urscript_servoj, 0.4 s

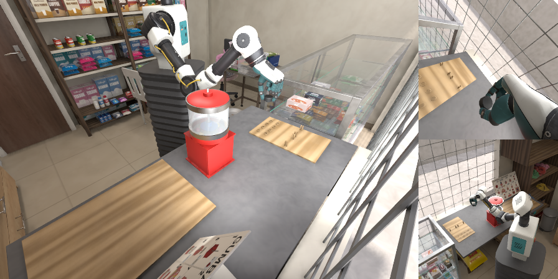R joints 42 22 95 19 -100 6, 570 -363 269, 1 0 -100, 100 -9 1, 15, tips 16 25 124, 15 65 125, 7 45 63, -10 43 56, -22 42 51. Torso joints 432. Base. Camera 577 -1059 584, -27 74 -61, 95 32 -3
servoj([0.7388, 0.3786, 1.6667, 0.3292, -1.7491, 0.0981])
rq_move(216)
set_thumb([0.016, 0.025, 0.124])
set_index([0.015, 0.065, 0.125])
set_middle([0.007, 0.045, 0.063])
set_ring([-0.010, 0.043, 0.056])
set_little([-0.022, 0.042, 0.051])
set_torso([0.432])
set_base([0.000, 0.000, 0.0000])

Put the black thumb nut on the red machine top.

servoj([0.7387, 0.3904, 1.6548, 0.3428, -1.7376, 0.0975])
rq_move(255)
set_thumb([0.017, 0.036, 0.122])
set_index([0.017, 0.054, 0.122])
set_ring([-0.010, 0.043, 0.055])
set_little([-0.021, 0.041, 0.051])
set_base([-0.025, 0.044, -0.1318])
